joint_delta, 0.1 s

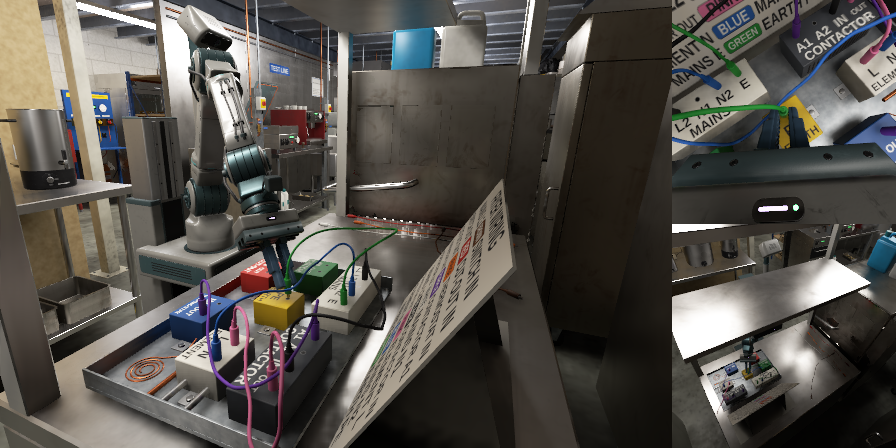R joints 32 23 -6 107 25 16 -30, 555 -352 91, 52 -29 -81, -49 -87 0, 11. Torso joints 438. Base. Camera 865 -839 356, -39 88 -28, 91 41 1

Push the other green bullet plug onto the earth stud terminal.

R503500502500501500498489 B500500500
